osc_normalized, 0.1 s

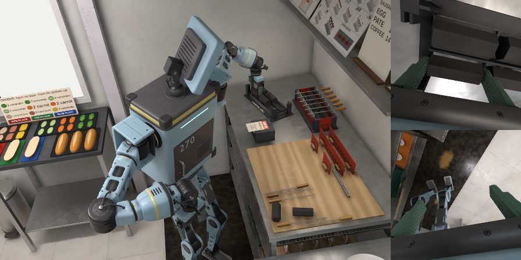R 298 -269 134, 0 0 -100, 0 -100 0, 110. L -142 798 62, 0 0 -100, 91 -42 0, 88. Base. Camera 1040 -856 1337, -59 54 -61, 73 67 -12

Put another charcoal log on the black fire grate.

[0.000, 0.000, 0.000, 0.000, 0.000, 0.000, -1.00, 0.008, -0.005, 0.090, 0.000, 0.000, 0.000, -0.61, 0.000, 0.000, 0.000]
